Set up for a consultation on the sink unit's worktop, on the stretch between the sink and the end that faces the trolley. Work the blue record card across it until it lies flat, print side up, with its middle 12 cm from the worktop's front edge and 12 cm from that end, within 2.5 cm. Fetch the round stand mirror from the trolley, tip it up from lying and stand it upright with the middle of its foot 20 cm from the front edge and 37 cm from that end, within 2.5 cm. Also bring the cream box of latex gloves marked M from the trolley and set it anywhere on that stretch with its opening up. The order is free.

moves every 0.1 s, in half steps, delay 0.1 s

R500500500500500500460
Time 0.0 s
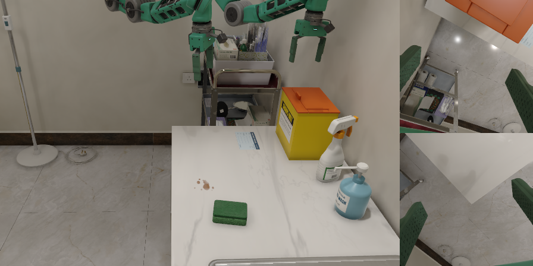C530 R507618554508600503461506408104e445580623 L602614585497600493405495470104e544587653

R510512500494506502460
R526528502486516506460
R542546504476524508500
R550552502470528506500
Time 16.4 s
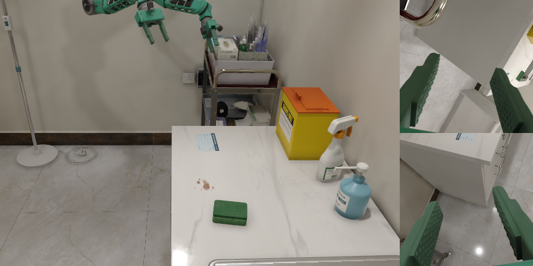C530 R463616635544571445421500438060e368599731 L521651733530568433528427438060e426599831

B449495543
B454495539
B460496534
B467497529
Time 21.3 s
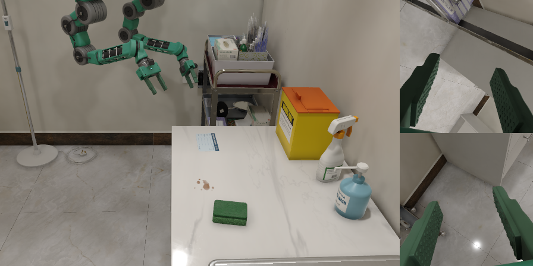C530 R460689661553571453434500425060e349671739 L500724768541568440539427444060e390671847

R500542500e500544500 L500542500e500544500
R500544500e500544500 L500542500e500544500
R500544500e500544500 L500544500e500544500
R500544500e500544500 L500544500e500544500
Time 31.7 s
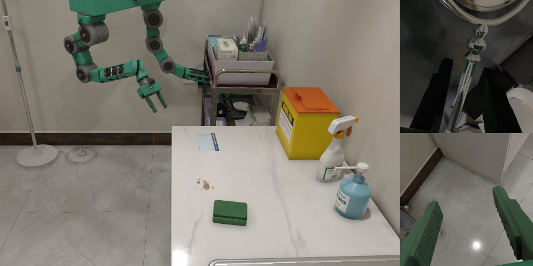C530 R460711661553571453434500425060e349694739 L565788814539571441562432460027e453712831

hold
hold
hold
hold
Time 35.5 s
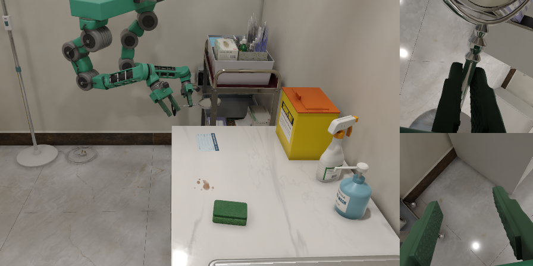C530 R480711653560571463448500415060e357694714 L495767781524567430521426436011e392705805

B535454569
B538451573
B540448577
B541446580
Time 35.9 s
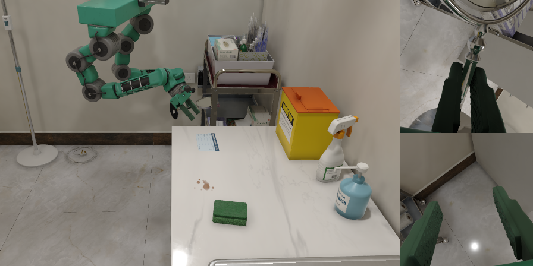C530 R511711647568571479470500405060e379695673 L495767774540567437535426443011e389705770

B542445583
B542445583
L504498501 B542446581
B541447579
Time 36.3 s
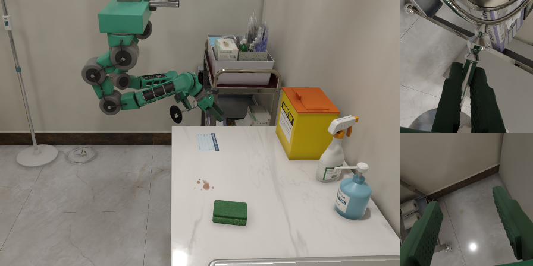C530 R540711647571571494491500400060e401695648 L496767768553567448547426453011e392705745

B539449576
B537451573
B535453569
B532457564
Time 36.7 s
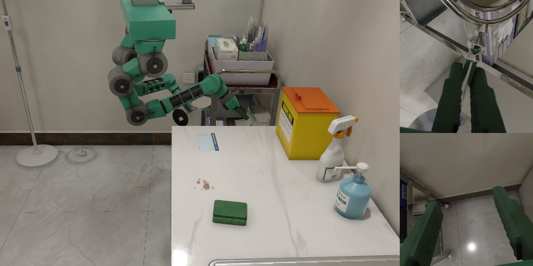C530 R572711657570571512516500401060e442694620 L499767763564567463557426466011e406705710

B529461557
B524467548
B520472541
B516477534
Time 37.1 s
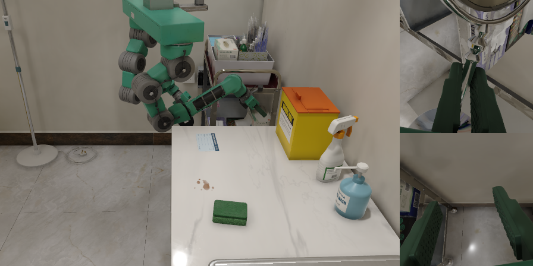C530 R590711666567571522531500405060e467694610 L502767760569567473562426475011e418705694

B512482525
B508488516
B503495507
hold
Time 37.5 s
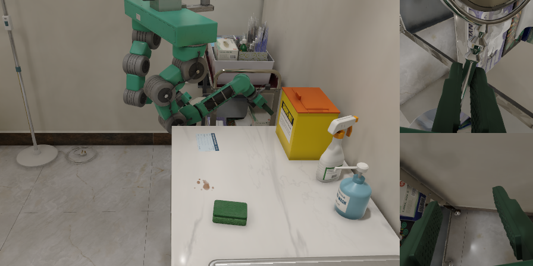C530 R596711670566570526537500407060e476694607 L504767758571567477563426478011e422705688

hold
hold
hold
R491480516502492501496e507506504
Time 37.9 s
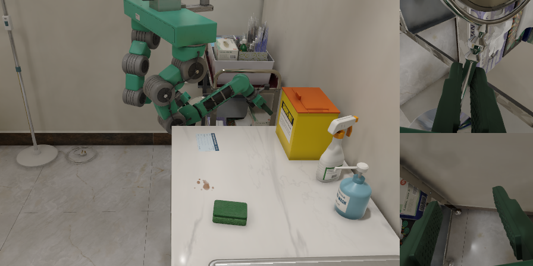C530 R595711670566571526536500407060e476694607 L503767759571567477563426478011e422705688

R474458536503482505500e518518507 Le500502500
R458434557505470507500e532526515 Le500498500
R449420570506464508500e540516521
R444412576506460508500e544502523
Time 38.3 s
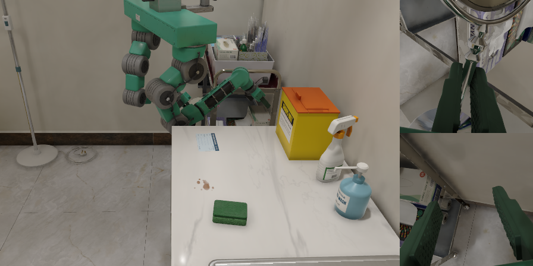C530 R590702677559572536549504413057e479697609 L502767759570567477563426478011e422705688

R442412579506460508500e549492529
R439412579508460507500e550486531
R436414582508462507500e549480532 Le500504500
R436416579506464505500
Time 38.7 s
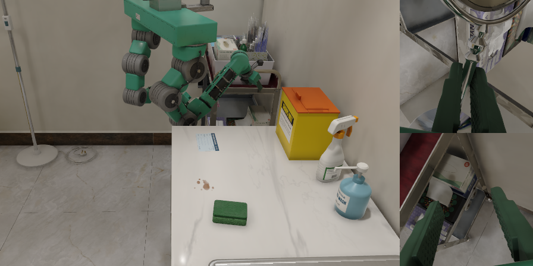C530 R578685693544572553570510429056e488697614 L503767759571567477563426478011e422704689

R433416580507464504500
R432418581509464502500
R433426582508466499500
R441438573507472498500
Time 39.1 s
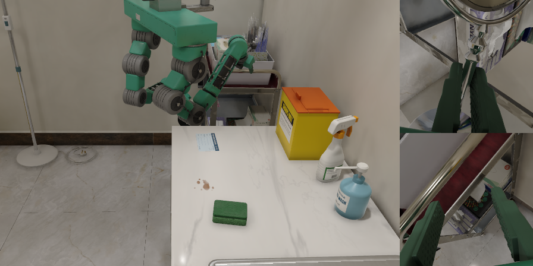C530 R565669709528570565584514448056e497692621 L503767759571567477563426478011e422705688

R446446565507476495500
R448452566507478495500e522488538
R447454576505478494500e524486548
R445460590502476494500e528482559
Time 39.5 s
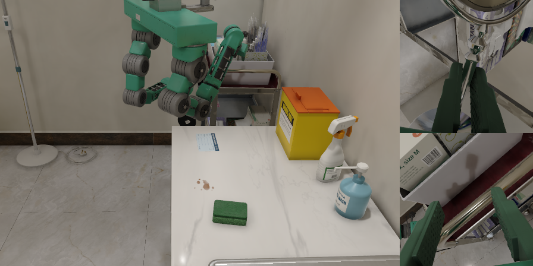C530 R554658722519567572592513464056e502688628 L503767759570567477563426478011e422705688

R445462603501472493500e524470566
R448470608498472493500e520462568 Le502496501
R454476611495472493500
R458488615492472493500
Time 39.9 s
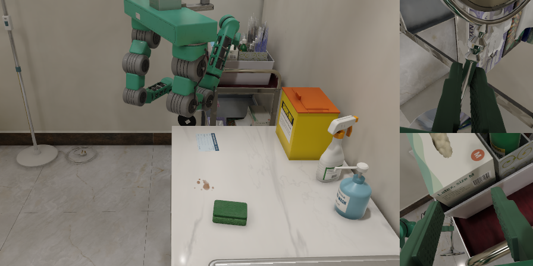C530 R542651745507567574598508483056e508680645 L503767759570567477563426478011e422704689

R461490617491474492500
R467498617491474492500
R472502614491476492500
R479506594492480493500
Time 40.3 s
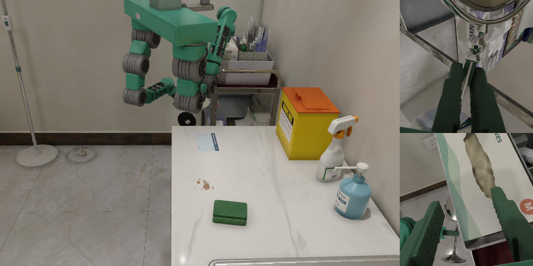C530 R536650765499572570600503499056e510672657 L503767759570567477563426478011e422704688

R486504568494486495500
R494504537497492497500
R501502514
hold
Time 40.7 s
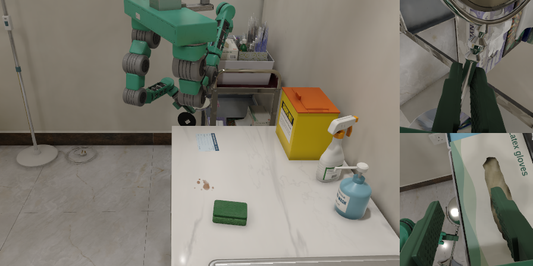C530 R533650777495575566600500508056e511665667 L503767759570567477563426478011e422704688

hold
hold
R503518508
R507536514500502500500
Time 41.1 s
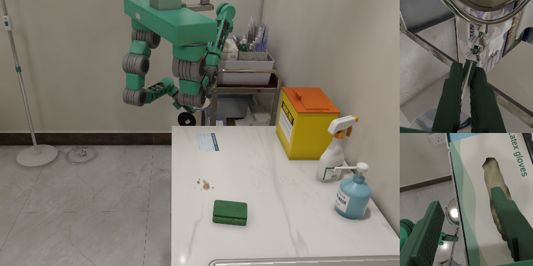C530 R533651778495574567600500507056e511665667 L503767759571567477563426478011e422704689

R507544514
R503538508
R500538506
R500536503
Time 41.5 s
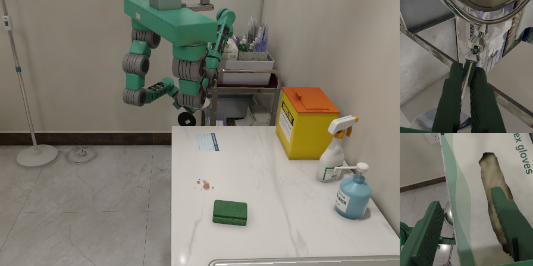C530 R534659779496574567600500507056e511668666 L503767759571567477563426478011e422704689

R500522503
hold
hold
R499506502500502500480
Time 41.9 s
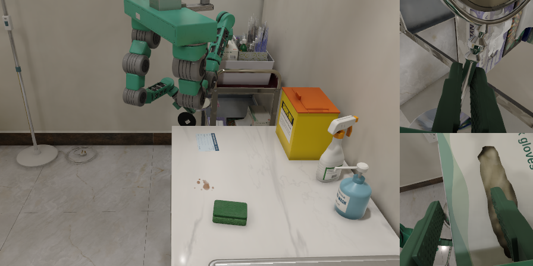C530 R534662780496574567600500507055e511670665 L503767759571567477563426478011e422704689

hold
R499506502499500502500
hold
hold
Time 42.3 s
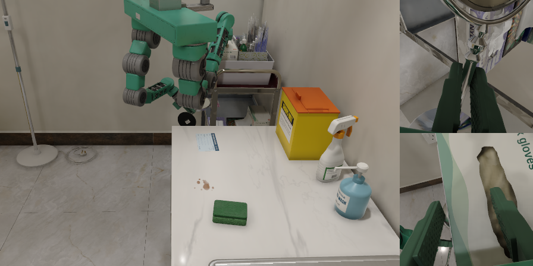C530 R534662780497574567600499506052e510671665 L503767759571567477563426478011e422704689

R497504500
hold
hold
hold
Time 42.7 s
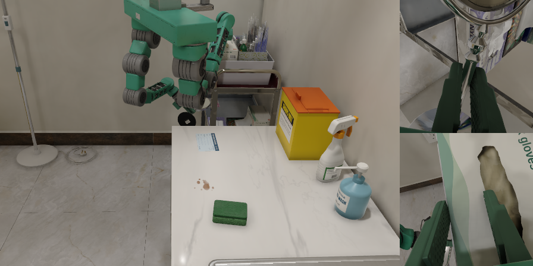C530 R534662780496574567600500506039e511671665 L503767759571567477563426478011e422704688

R500502500500500500494
hold
hold
hold
hold
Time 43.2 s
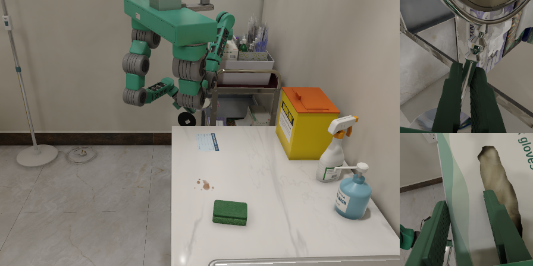C530 R534662780496574567600500506039e511671665 L503767759571567477563426478011e422704689

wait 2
R498486499
R496468499
R492448501
R487438502
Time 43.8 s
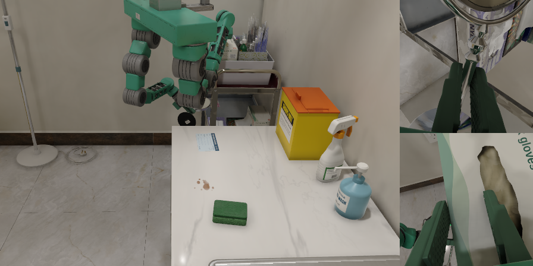C530 R533659780496574567600500506039e511670666 L502767759570567477563426478011e422704689

R476442503
R463448502
R458464503
R462476504
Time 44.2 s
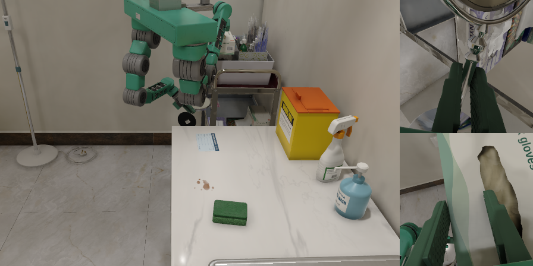C530 R527648780496574567600500506039e509663670 L503767759570567477563426478011e422704689

R477490502
hold
hold
hold
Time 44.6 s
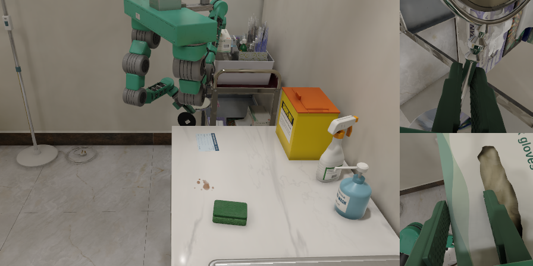C530 R524647780496574567600500506039e508663670 L503767759571567477563426478011e422704689

R502498501
hold
R500498503
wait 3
B497500499
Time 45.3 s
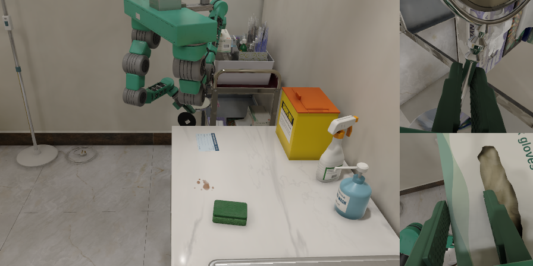C530 R524647781496574567600500506039e508663670 L503767759571567477563426478011e422704688

B490499497
R500498500 B479497493
B468495489
B459493486
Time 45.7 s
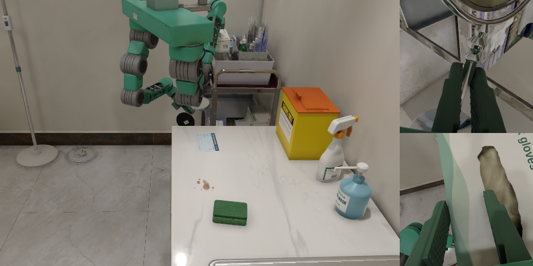C530 R521647777497574567600500505039e504663667 L500767755570567476563426477011e419704686

B450492483
B444491481
B438491479
B435491478
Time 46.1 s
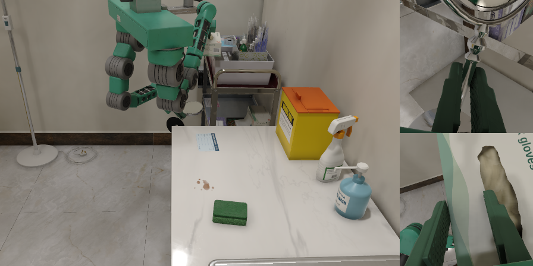C530 R507647757501574567600500499039e482663648 L484767737568567471561426473011e398704673

B433490478
B435490478
B437491479
B442491480
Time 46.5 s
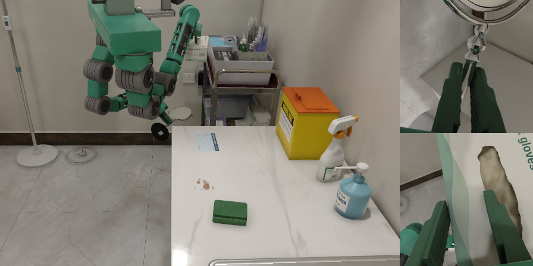C530 R491647739505574567600500493039e463663634 L467767719567567467560426470011e381704663

B447492482
B455493485
B464494488
B474496491
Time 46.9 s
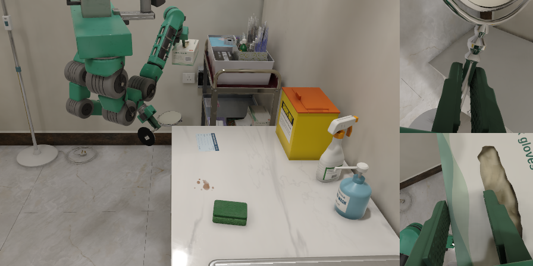C530 R476647724508574566599500488039e443663619 L451767706565567464558426467011e362704653

B485498494
B494498498
B498494498
B496485495
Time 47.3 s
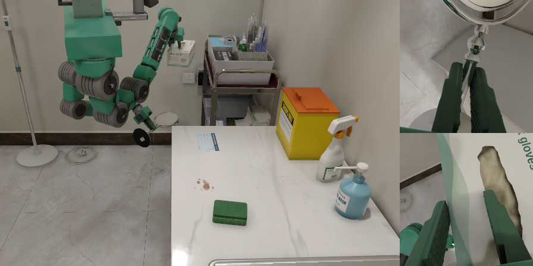C530 R473647720509574566599500486039e435663615 L448767703564567463558426466011e355704650

B491475491
B487466487
B483458484
B481452482
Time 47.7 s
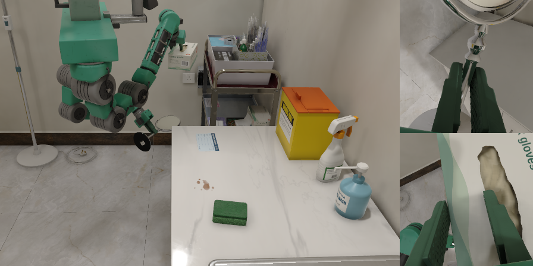C530 R476647702511574566598500483039e435663598 L450767686563567461556426464011e356704636

B479446480
B477442478
B476439476
B475436475
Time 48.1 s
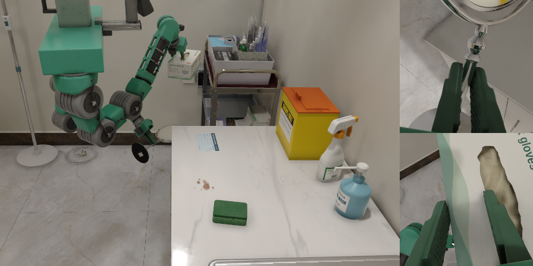C530 R480647670516574565597500476039e431663569 L453767655560567457554426460011e355704612

B475435476
B475437477
B476440477
B478444478
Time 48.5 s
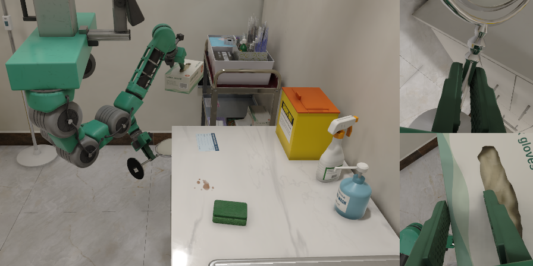C530 R480647633520574564595500469039e425663537 L452767620557567452551426457011e352704585

B480448480
B482454483
B485461485
B489469488
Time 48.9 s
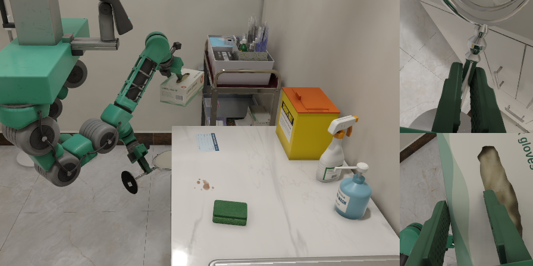C530 R479647609524574563594500465039e420663518 L451767598555567450549426454011e349704570

B492478492
B495488496
hold
hold
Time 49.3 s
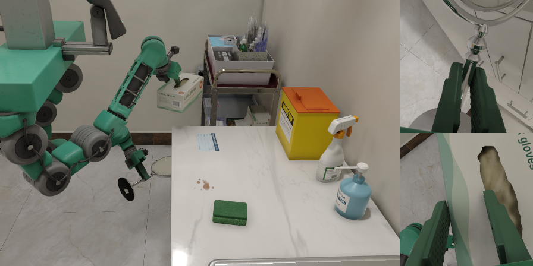C530 R479647599525574562593500463039e416663506 L450767588554567448548426453011e347704560

hold
hold
hold
hold
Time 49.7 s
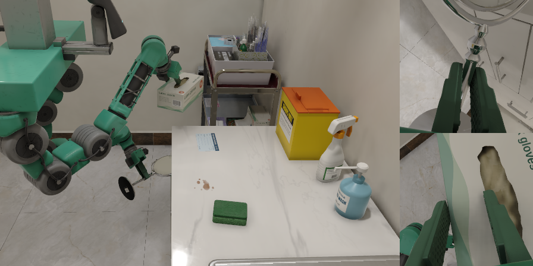C530 R479647600525574562593500463039e417663507 L450767589554567449548426453011e347704560

hold
hold
hold
hold
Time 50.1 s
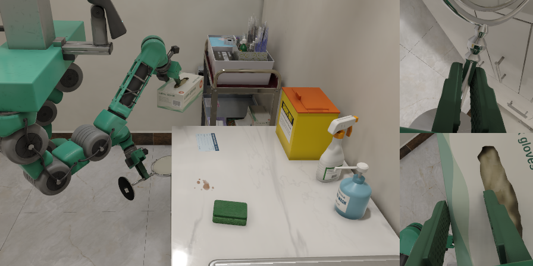C530 R479647600525574562593500463039e416663507 L450767589554567449548426453011e347704560

R513498475500506500500
R530498446501514498500
R550498412501522498500
R559500392500526500500
